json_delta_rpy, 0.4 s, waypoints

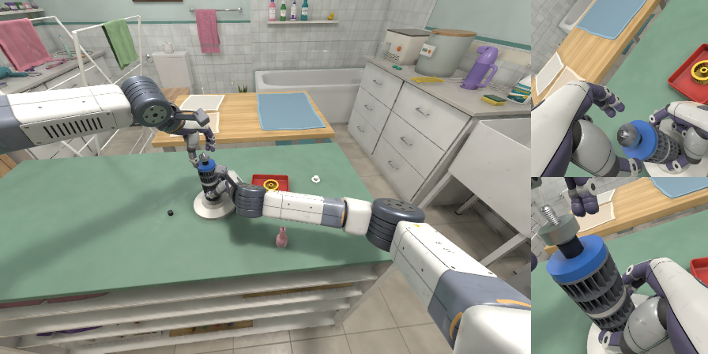R 618 123 909, 27 78 -57, 94 -33 0, 49, tips 16 13 124, 24 77 125, 7 77 125, -10 43 56, -22 42 51. L 627 131 1036, 0 0 -100, -93 38 0, 65, tips 15 -7 125, 24 -87 126, 6 -88 125, -10 -40 66, -21 -39 59. Base. Camera 132 -7 1387, 74 -7 -67, -9 -100 0

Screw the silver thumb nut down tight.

{"right": {"position": {"x": 0.1, "y": -0.3, "z": -2.7}, "rotation": {"roll": -0.2, "pitch": 0.2, "yaw": 0.0}, "grip": 0.35, "thumb": {"thumb_x": -0.6, "thumb_y": 22.9, "thumb_z": -4.0}, "index": {"index_x": -1.2, "index_y": -11.0, "index_z": -1.9}, "middle": {"middle_x": -0.7, "middle_y": -11.0, "middle_z": -2.9}, "ring": {"ring_x": -0.2, "ring_y": 0.3, "ring_z": -0.2}, "little": {"little_x": 0.7, "little_y": -0.9, "little_z": 0.5}}, "left": {"position": {"x": -8.2, "y": -2.6, "z": 2.5}, "rotation": {"roll": 0.0, "pitch": 0.1, "yaw": 0.0}, "thumb": {"thumb_x": -0.1, "thumb_y": -0.1, "thumb_z": 0.1}, "middle": {"middle_x": 0.0, "middle_y": -0.4, "middle_z": -0.5}, "ring": {"ring_x": -0.1, "ring_y": 0.0, "ring_z": -0.1}, "little": {"little_x": 0.5, "little_y": -0.2, "little_z": -0.8}}, "base": {"forward": 0.0, "left": -0.1, "turn_left": 0.0}}
